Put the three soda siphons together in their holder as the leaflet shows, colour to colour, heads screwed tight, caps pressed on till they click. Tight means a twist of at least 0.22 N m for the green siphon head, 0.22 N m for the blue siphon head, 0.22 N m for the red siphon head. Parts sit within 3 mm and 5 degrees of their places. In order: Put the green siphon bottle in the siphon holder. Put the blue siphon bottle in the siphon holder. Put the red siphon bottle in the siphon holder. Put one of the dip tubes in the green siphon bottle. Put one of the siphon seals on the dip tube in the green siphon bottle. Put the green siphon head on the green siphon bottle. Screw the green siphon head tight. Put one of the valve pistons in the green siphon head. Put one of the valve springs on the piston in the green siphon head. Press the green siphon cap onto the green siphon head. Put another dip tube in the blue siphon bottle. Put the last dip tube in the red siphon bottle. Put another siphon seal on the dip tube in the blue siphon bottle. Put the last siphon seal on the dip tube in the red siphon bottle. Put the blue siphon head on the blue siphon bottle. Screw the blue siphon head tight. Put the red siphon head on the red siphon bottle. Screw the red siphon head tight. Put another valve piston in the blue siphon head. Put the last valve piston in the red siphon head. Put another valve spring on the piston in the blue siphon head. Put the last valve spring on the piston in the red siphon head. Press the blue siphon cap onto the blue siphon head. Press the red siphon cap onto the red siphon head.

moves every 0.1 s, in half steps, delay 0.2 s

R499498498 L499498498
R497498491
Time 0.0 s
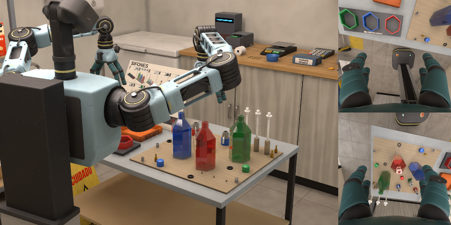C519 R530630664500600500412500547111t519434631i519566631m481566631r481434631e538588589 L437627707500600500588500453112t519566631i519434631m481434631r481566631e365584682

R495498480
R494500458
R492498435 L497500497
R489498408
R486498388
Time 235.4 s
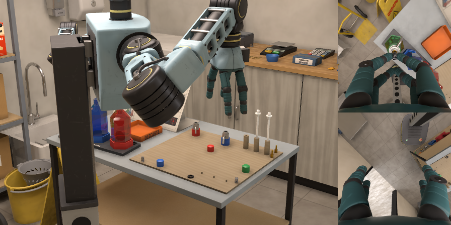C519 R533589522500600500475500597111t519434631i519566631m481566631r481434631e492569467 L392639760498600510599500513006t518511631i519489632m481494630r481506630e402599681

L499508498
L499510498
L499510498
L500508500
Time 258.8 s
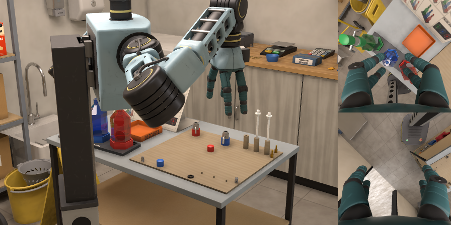C519 R533589522500600500475500597111t519434631i519566631m481566631r481434631e492569467 L429634752495596527600504503040t518528631i519472631m481472631r481528631e404609671

L641508468519536493500e515518499
L641508466519536493500e517516505
L641508466518536492500e518516510
L639510466518536492500e520514516
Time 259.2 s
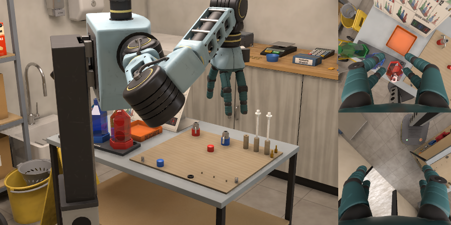C519 R533589522500600500475500597111t519434631i519566631m481566631r481434631e492569467 L455635746504592539598503481040t518528631i519472631m481472631r481528631e407612670

L639510468518536490500e522512522
L639510466518536490500e524512527
L639510466519538489500e528512531
L637512467519538487500e531512534
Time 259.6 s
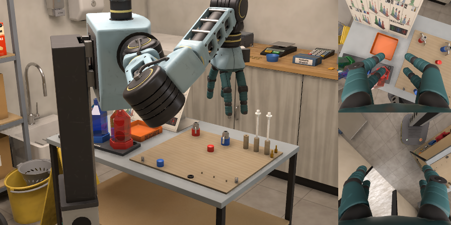C519 R533589522500600500475500597111t519434631i519566631m481566631r481434631e492568467 L478637740516587547593503463040t518528631i519472631m481472631r481528631e411614674

L637512467517538488500e536512536
L634514466516536486500e541510539
L634514466516536486500e545510539
L634516466516536484500e549512538
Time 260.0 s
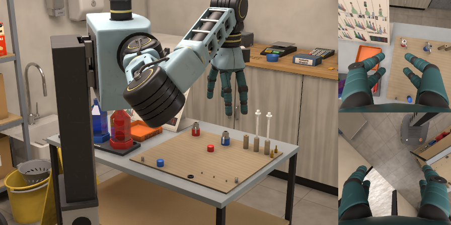C519 R533589522500600500475500597111t519434631i519566631m481566631r481434631e492569467 L501639735531581550583502445040t518528631i519472631m481472631r481528631e417616680

L632516466514536485500e553512537
L633516468513536483500e558512533
L633516468513536483500e561514529
L631518469512538481500e564514526
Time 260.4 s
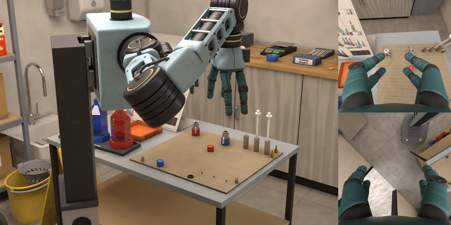C519 R533589522500600500475500597111t519434631i519566631m481566631r481434631e492569467 L520641730545574550573502432040t518528631i519472631m481472631r481528631e423618685

L630518467512538481500e567514521
L629518468510538480500e570514518
L629520468510536480500e573512515
L629522470510536480500
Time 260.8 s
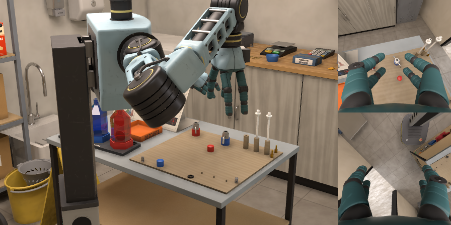C519 R533589522500600500475500597111t519434631i519566631m481566631r481434631e492569467 L546644723563565543556501417040t518528631i519472631m481472631r481528631e438621690

L627522470508536480500
L622520472508534480500
L610518474506532481500
L588514480505526483500
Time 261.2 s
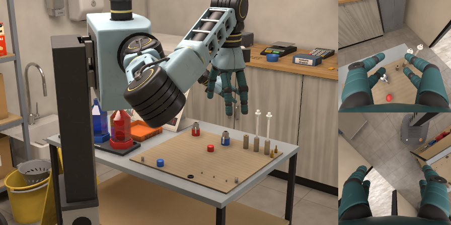C519 R533589522500600500475500597111t519434631i519566631m481566631r481434631e492569467 L568647718577556532538501408040t518528631i519472631m481472631r481528631e451623692

L561510487502520489500
L537506491502512493500
L518502496501506496500
L508502497
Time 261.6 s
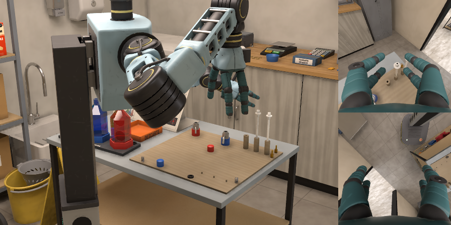C519 R533589522500600500475500597111t519434631i519566631m481566631r481434631e492569467 L582650714585548522525500403040t518528631i519472631m481472631r481528631e460622692

hold
L500500500
hold
hold
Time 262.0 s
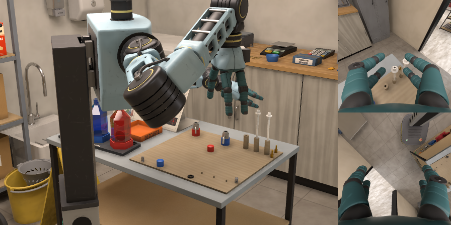C519 R533589522500600500475500597111t519434631i519566631m481566631r481434631e492569467 L584650714586547521524500403040t518528631i519472631m481472631r481528631e461622692

hold
hold
L494498500
hold
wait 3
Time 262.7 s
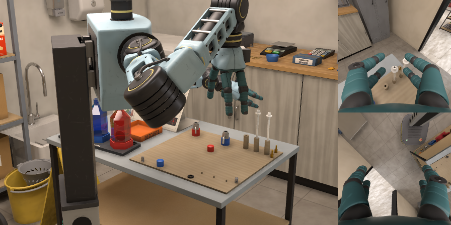C519 R533589522500600500475500597111t519434631i519566631m481566631r481434631e492569467 L584650714586547521524500403040t518528631i519472631m481472631r481528631e461622692

L501504502t500497499i500504499m500503499r500496499
L503508503t500490497i500513497m500513497r500487497
L510516503t500496499i500505499m500505499r500495499
L511522502t500501501i500498501m500499501r500502501
L516528503
L517528505
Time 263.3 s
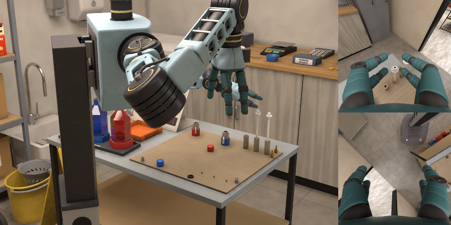C519 R533589522500600500475500597111t519434631i519566631m481566631r481434631e492569467 L585652714586547521524500403026t518522630i519480629m481479629r481520629e462623691

L514524504
L510518503
L505512502
L503508503
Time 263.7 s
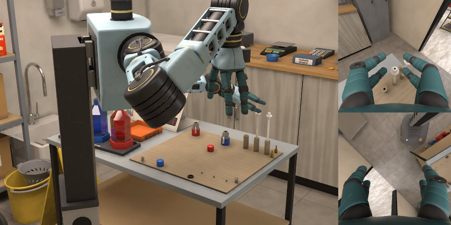C519 R533589522500600500475500597111t519434631i519566631m481566631r481434631e492569467 L588656715586547521524500403035t518526631i519474631m481475631r481525631e466623690

hold
hold
hold
hold
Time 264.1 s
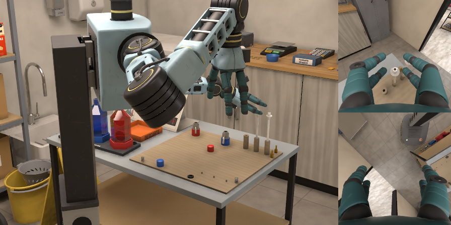C519 R533589522500600500475500597111t519434631i519566631m481566631r481434631e492569467 L589658715586547521524500403035t518526631i519474631m481474631r481526631e467623690

Lt500494500i500505500m500505500r500495500
hold
Lt500494500i500505500r500495500
Lt500494500i500505500m500505500r500495500
Lt500494500i500505500m500504500r500495500
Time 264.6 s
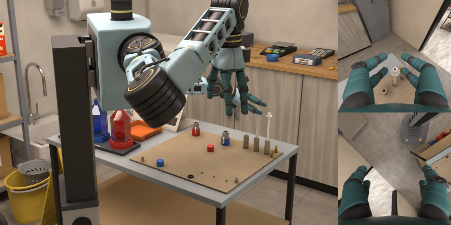C519 R533589522500600500475500597111t519434631i519566631m481566631r481434631e492569467 L589658715586547521524500403025t518520631i519479631m481479631r481521631e467623690

Lt500494500i500505500m500504500r500495500
Lt500494500i500505500m500504500r500495500
Lt500494500i500505500m500504500r500495500
Lt500494500i500505500m500504500r500495500
